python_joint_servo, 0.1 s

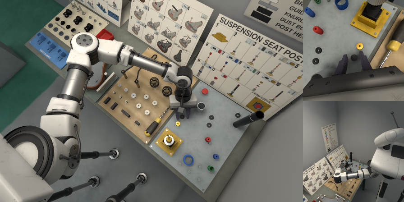R joints -39 85 107 109 -107 -67 -103, 602 -190 26, -35 -30 -88, -65 76 0, 35. Torso joints 667. Base. Camera 423 -232 790, 19 26 -95, 60 -80 -9
arm.servo_j([-0.676, 1.483, 1.863, 1.897, -1.875, -1.170, -1.801])
arm.gripper.move(0.035)
torso.move(0.667)
base.move(0.000, 0.000, 0.000)

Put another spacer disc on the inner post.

arm.servo_j([-0.670, 1.468, 1.877, 1.885, -1.859, -1.161, -1.795])
